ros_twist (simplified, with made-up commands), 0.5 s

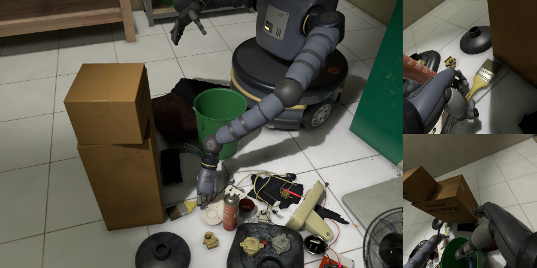R 486 -83 470, 29 77 -57, 83 -50 -25, 96, tips 15 -12 123, 21 106 124, 4 106 125, -13 107 122, -28 104 102. L 694 295 28, 11 -21 -97, -54 -83 12, 21, tips 17 -22 106, 17 -72 108, 6 -43 74, -10 -40 66, -22 -39 59. Camera 1091 969 1064, -39 -63 -67, -84 54 -2

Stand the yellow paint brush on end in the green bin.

right_twist: {linear: {x: 0.000, y: 0.000, z: 0.000}, angular: {x: 0.00, y: 0.00, z: 0.00}}
right_gripper: {position: 0.096}
right_thumb: {thumb_x: 0.000, thumb_y: 0.000, thumb_z: 0.000}
right_index: {index_x: 0.000, index_y: 0.000, index_z: 0.000}
right_middle: {middle_x: 0.000, middle_y: 0.000, middle_z: 0.000}
right_ring: {ring_x: 0.000, ring_y: 0.000, ring_z: 0.000}
right_little: {little_x: 0.000, little_y: 0.000, little_z: 0.000}
left_twist: {linear: {x: -0.017, y: -0.013, z: -0.052}, angular: {x: 0.00, y: -0.01, z: 0.20}}
left_gripper: {position: 0.021}
left_thumb: {thumb_x: 0.000, thumb_y: 0.000, thumb_z: 0.000}
left_index: {index_x: 0.000, index_y: 0.000, index_z: 0.000}
left_middle: {middle_x: 0.000, middle_y: 0.000, middle_z: 0.000}
left_ring: {ring_x: 0.000, ring_y: 0.000, ring_z: 0.000}
left_little: {little_x: 0.000, little_y: 0.000, little_z: 0.000}
